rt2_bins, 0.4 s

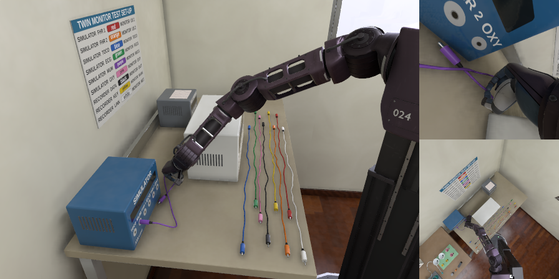R 397 -589 16, -31 -15 -94, 42 -91 1, 0, tips 14 29 90, 16 40 91, 5 37 57, -8 33 51, -17 33 46. Base. Camera 782 173 666, -51 -71 -49, -80 60 -4

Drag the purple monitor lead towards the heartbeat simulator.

0 126 148 170 128 127 128 255 128 128 128 128 128 128 128 128 126 128 129 126 128 129 126 128 128 128
